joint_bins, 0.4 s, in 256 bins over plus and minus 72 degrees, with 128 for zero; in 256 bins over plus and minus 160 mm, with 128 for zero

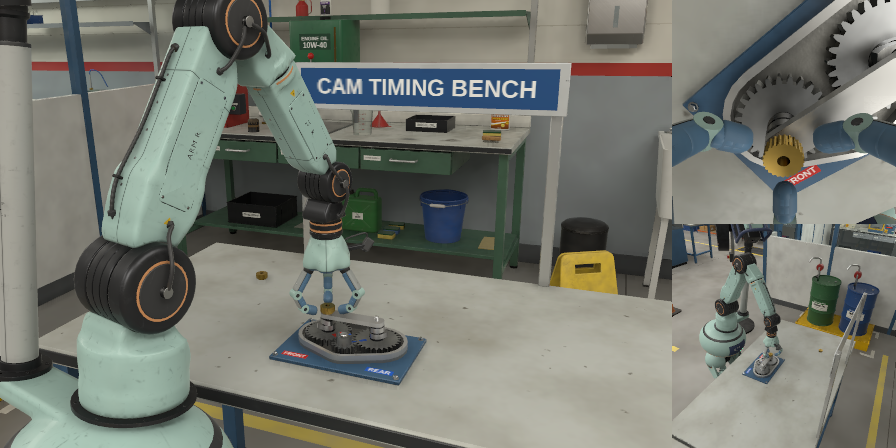R joints 2 15 124 1 33 141, 377 -12 69, 0 0 -100, -81 -59 0, 46, tips 0 -32 133, 27 15 133, -27 16 133. Torso joints 276. Base. Camera -507 -695 581, 77 57 -29, 59 -80 -2

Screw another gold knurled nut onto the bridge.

124 124 124 127 136 121 83 128 128 128 127 129 128 128 128 128 128 128 128 128
